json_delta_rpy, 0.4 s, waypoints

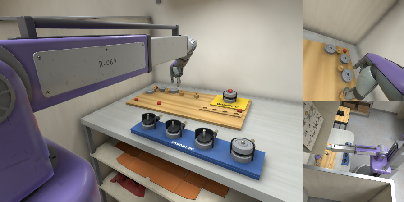R 855 147 77, -1 0 -100, 64 77 -1, 37, tips 15 9 122, 15 86 123, 6 36 87, -8 31 78, -18 32 70. Base. Camera 28 -292 365, 74 54 -39, 57 -82 -7

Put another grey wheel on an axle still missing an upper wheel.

{"arm": {"position": {"x": 17.5, "y": 18.1, "z": -4.4}, "rotation": {"roll": 0.2, "pitch": -0.5, "yaw": -1.6}, "thumb": {"thumb_x": 0.0, "thumb_y": -0.5, "thumb_z": 0.1}, "index": {"index_x": -0.2, "index_y": 0.7, "index_z": 0.5}, "middle": {"middle_x": 0.0, "middle_y": -0.3, "middle_z": -0.1}, "ring": {"ring_x": -0.1, "ring_y": -0.5, "ring_z": -1.2}, "little": {"little_x": 0.3, "little_y": 0.1, "little_z": 0.5}}, "base": {"forward": -0.1, "left": 0.1, "turn_left": 0.0}}
